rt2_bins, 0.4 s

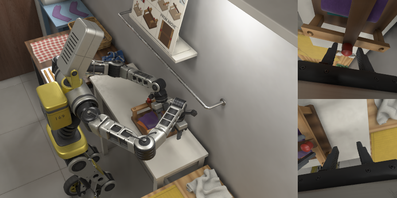R 428 -357 162, 0 0 -100, -2 -100 0, 46. L 446 -236 128, -1 -45 -89, 100 -1 0, 48. Base. Camera -246 -1232 1485, 36 61 -70, 87 -49 1

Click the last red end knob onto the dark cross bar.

0 124 125 130 128 128 128 148 128 132 142 128 128 128 144 128 128 128
